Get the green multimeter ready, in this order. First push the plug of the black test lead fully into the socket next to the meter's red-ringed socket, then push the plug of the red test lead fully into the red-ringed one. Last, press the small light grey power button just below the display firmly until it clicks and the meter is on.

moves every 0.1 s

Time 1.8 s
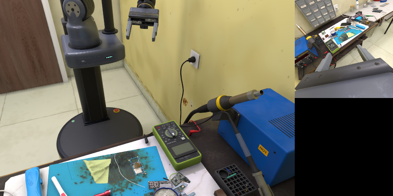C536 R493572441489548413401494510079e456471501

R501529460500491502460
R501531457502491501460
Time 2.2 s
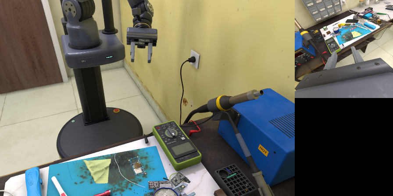C536 R494586422499551414400492497043e465477489

R500532457506492499500
R500531457506493498500
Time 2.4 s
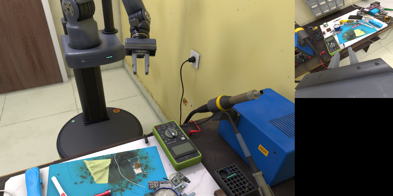C536 R494593413504555417401493491025e467481480

R500531456507492498500
R500531457507492498500
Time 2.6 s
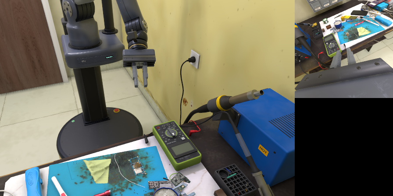C536 R494600403509560420401495485020e467485471

R501532457507492498500
R503531459507491498500
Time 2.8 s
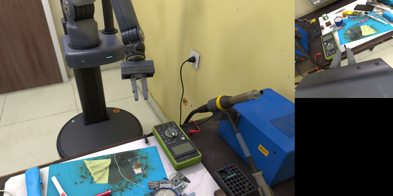C536 R495607394515564424402497479020e467489462

R504530460507491499500
R504526466505493499500
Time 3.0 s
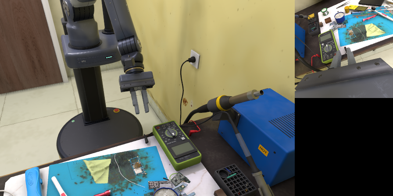C536 R496614386519567429404499473020e465495454

R504522473502496499500
R504517480
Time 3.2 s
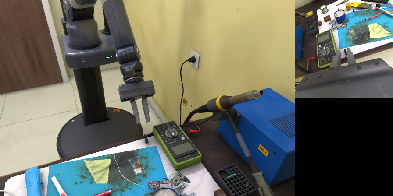C536 R497619381521568430404500471020e465500449

R503511486
R501505492
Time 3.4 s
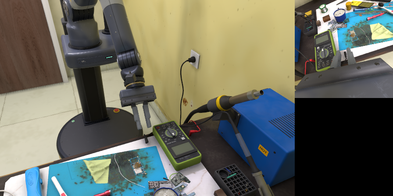C536 R497621378522568430404500471020e466503446

R500501497
hold
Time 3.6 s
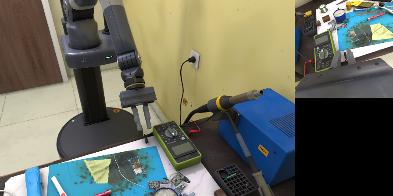C536 R498621377522568430404500471020e466504446

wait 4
R499498501
hold
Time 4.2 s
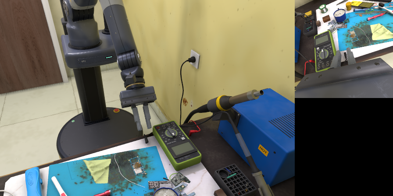C536 R498621377522568430404500471020e466503446

hold
R499500501
R500505499500500501500
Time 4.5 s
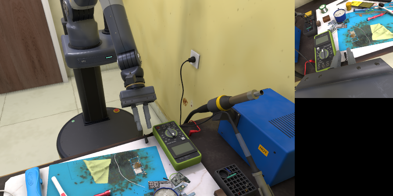C536 R498621378522568430404500471020e466503446

R501510497500499502500
R503515496499499504500
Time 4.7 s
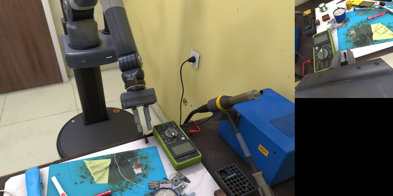C536 R498623377521568430405499470020e467505445

R503517495499499505500
R502516496
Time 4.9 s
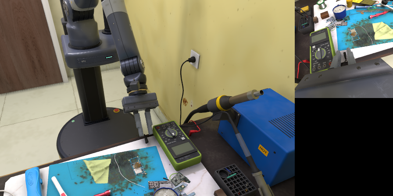C536 R499627376519568430405495469020e469509444

R501513497
R500510498500500500500
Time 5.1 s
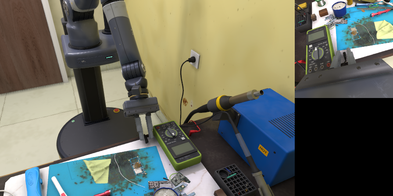C536 R499630375519569430405494469020e470512442

R500507499
hold
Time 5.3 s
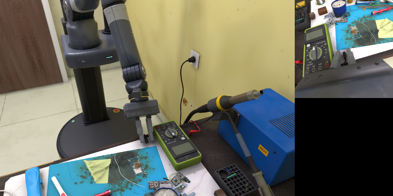C536 R499632374518569430405494469020e470514441

hold
hold
R499499501500500500480
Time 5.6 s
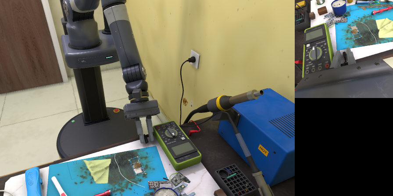C536 R500632374518569430405494469020e470514441

hold
hold
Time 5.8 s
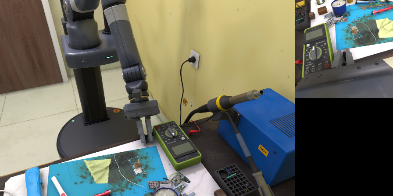C536 R500632375518569430405494469010e470514441

R499499500
hold
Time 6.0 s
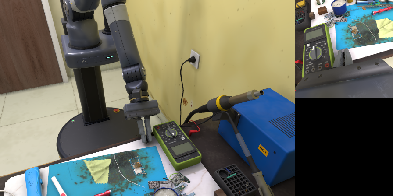C536 R500632374518569430405494469008e470514441

hold
R499496501499500499500
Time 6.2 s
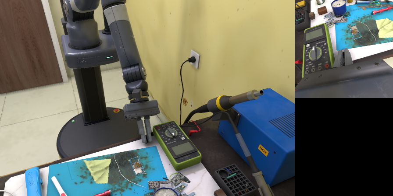C536 R500632374518569430405494469008e470514441

R499490502498500499500
R499482504497500498500
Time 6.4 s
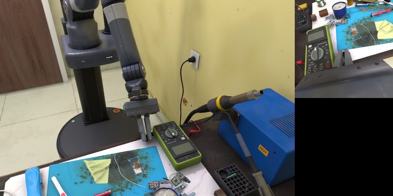C536 R500629375519567428405494469008e470512442

R499476506495500497500
R504475509493500495500
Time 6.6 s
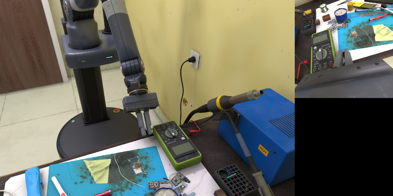C536 R500624376521563426405496469008e469509444

R512479514491500494500
R519486517489500493500
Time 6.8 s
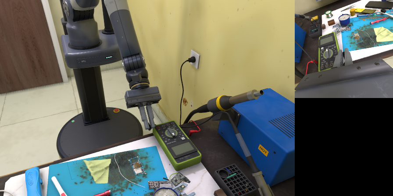C536 R503620379524557421405498470008e471507447

R523494519489500493500
R521499517491500494500
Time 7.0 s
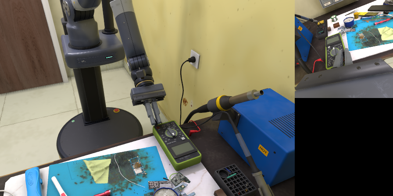C536 R508619383526549417405500470008e475509449

R517500514493500496500
R512502510496500498500
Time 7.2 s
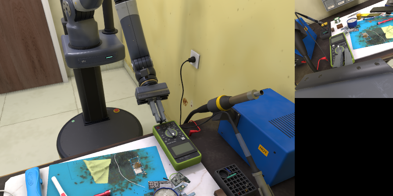C536 R512619386527545415405501470008e479511451

R508503507
R504503505
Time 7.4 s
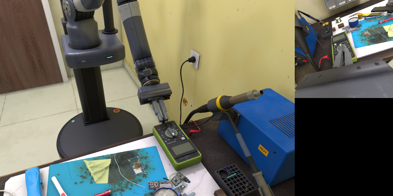C536 R513620387527544415405501470008e481513452

hold
R499500501500500499500
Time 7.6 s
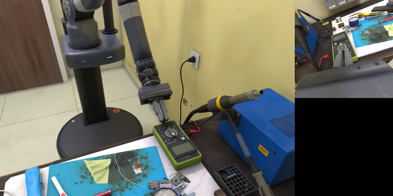C536 R514621387528544415405501470008e482513452

hold
hold
R499499500
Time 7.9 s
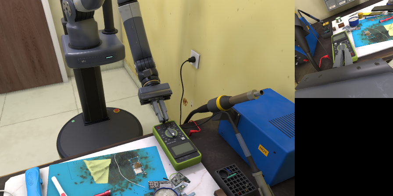C536 R514621387528544415405502470008e482513452

R499500499
R499502499
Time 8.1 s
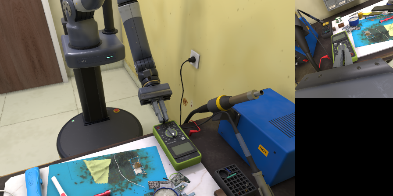C536 R514621387528544415405502470008e482513452

R499504499
R498504499
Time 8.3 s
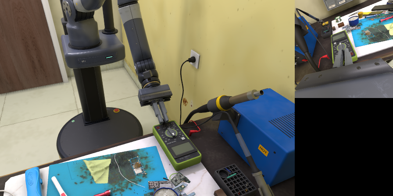C536 R514622387528544415405502470008e482514451

R498504500
R499504500
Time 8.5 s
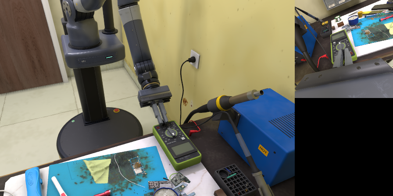C536 R513623387528544415405502470008e482515451

R499504500
R499503501
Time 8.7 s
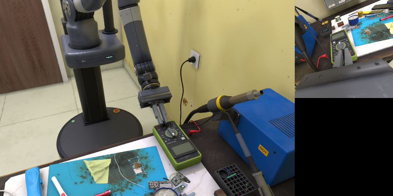C536 R513624387528544415405502470008e483516450

R499499500
hold
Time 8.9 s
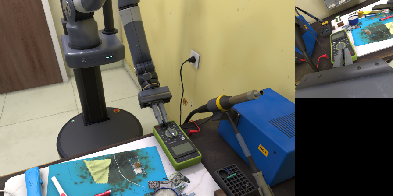C536 R513624387528544415405502470008e483516450

hold
R499500501
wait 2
R499500501500500500513
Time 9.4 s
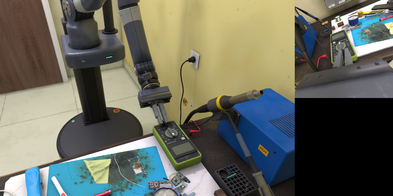C536 R513623387528544415405502470008e483516451

hold
hold
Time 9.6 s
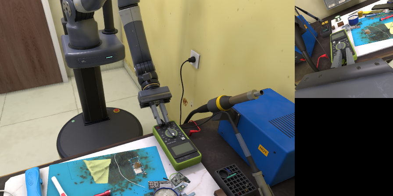C536 R513624387528544415405502470020e483516451

hold
hold
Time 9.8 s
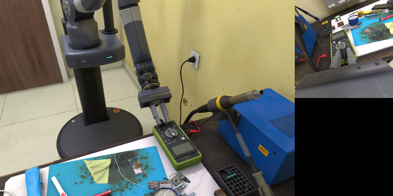C536 R513624387528544415405502470021e483516451

R499496501501500501500
R499491502502499502500
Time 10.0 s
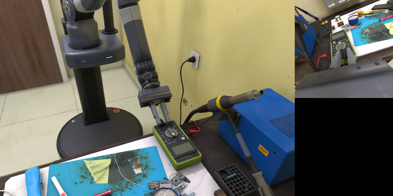C536 R513623387528545415405501470021e483515451

R499488503504497504500
R499490502506495507500
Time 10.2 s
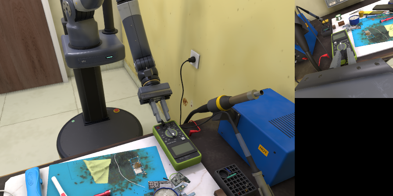C536 R513620388528549418406499467021e481512452

R499490501509493509500
R500490501511490510500
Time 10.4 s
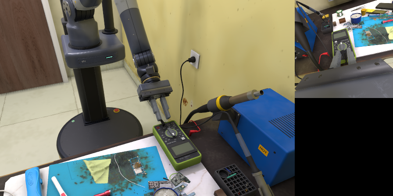C536 R514619388529557423408494461021e478507453

R502489502511488510500
R503489502510487510500
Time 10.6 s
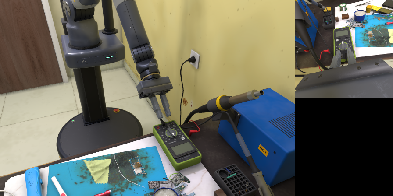C536 R514616388531565431413491452021e474502453

R505490502510486508500
R507491502510486507500
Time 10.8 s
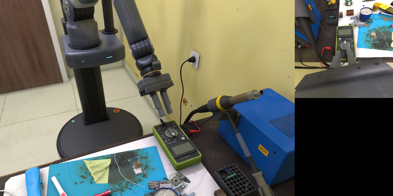C536 R516615388534572440419490442021e470499454

R507492502509485506500
R509492501508483505500
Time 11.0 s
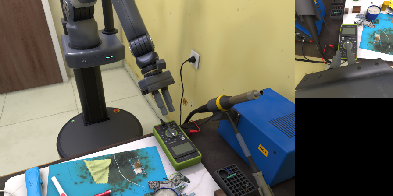C536 R518613389538577449427491432021e468497454

R508494501508483504500
R509495501508483503500
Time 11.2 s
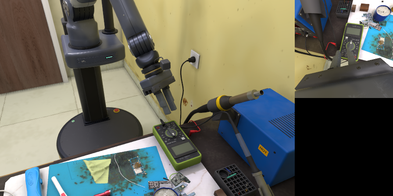C536 R520612389541581459436493423021e466496453

R509496501507483502500
R509497501506483501500
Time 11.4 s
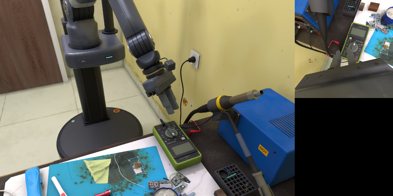C536 R522612389545584468447496415021e464497451

R509498500506482500500
R509499500506481500500
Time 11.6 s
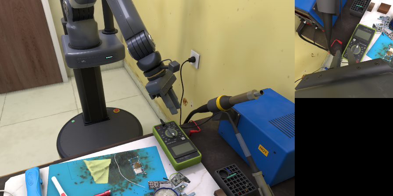C536 R524611389548585479460501409021e464499449

R508500499505482499500
R508500500505482498500
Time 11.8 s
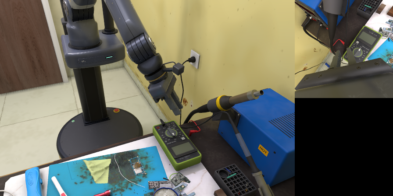C536 R526612389551585489472504404021e463501446

R507501500504482497500
R507502500504482497500
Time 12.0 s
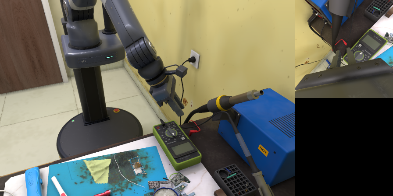C536 R528612389554584499486508401021e463505443

R506501499503482496500
R505501499502483496500
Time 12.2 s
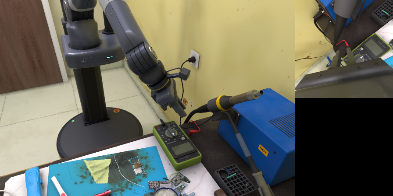C536 R529612388556583508500510401021e464509440

R505501500502485496500
R505501501502488496500
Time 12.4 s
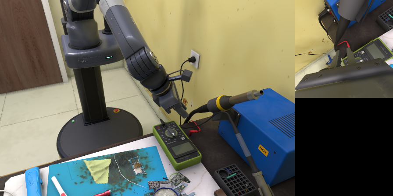C536 R531613388557581516511512401021e464513438

R503500500501491496500
R502500500500494497500
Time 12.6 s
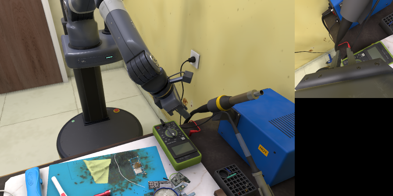C536 R532613388558579520517512402021e464516436

R502500500500497499500
hold
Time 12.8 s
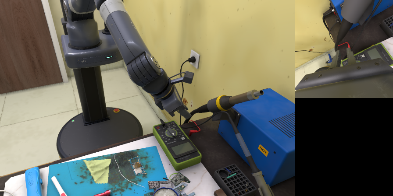C536 R532613388558579521519512403021e464517435

hold
hold
